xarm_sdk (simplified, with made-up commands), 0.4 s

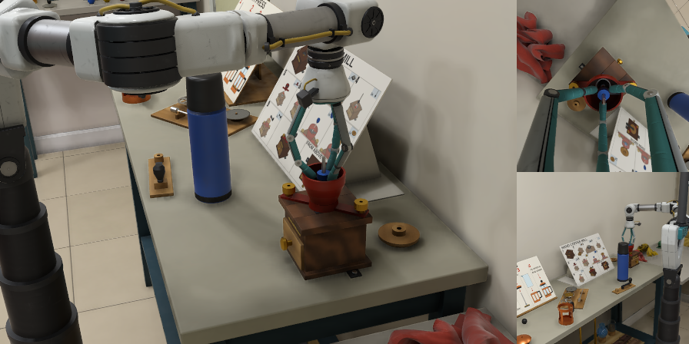R 500 -457 174, 0 0 -100, -8 100 0, 28, tips 0 -19 198, 18 10 199, -18 10 199. Base. Camera -64 -1376 733, 38 80 -46, 90 -44 -4
arm.set_servo_cartesian([499.6, -456.7, 174.3, 180.0, -0.1, -175.3])
arm.set_gripper_position(135)
arm.move_thumb(0.0, -19.4, 198.4)
arm.move_index(18.1, 10.4, 199.0)
arm.move_middle(-17.8, 10.2, 198.9)
base.move(0.0, 0.0, 0.0)

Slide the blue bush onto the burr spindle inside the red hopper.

arm.set_servo_cartesian([498.9, -456.6, 184.3, 180.0, -0.1, -175.3])
arm.set_gripper_position(205)
arm.move_thumb(0.0, -26.4, 199.4)
arm.move_index(24.2, 13.9, 199.6)
arm.move_middle(-23.7, 13.8, 199.5)
